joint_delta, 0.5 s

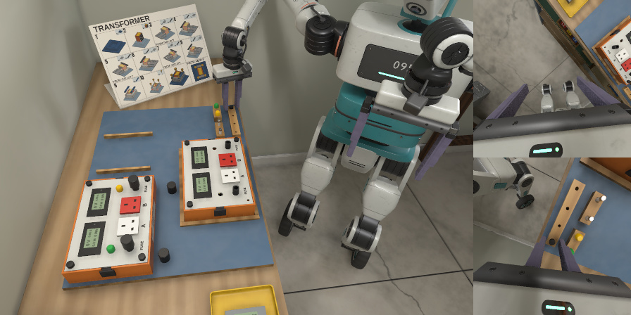R joints 68 137 -92 136 -91 67 -51, 127 -492 46, 0 0 -100, 76 -65 0, 34. L joints 119 13 -92 80 -63 99 -111, 440 22 293, 0 0 -100, 0 -100 0, 128. Torso joints 320. Base. Camera 1001 -63 771, -63 -29 -72, -45 89 4

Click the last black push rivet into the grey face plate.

R500501499501498499501472 B500500500
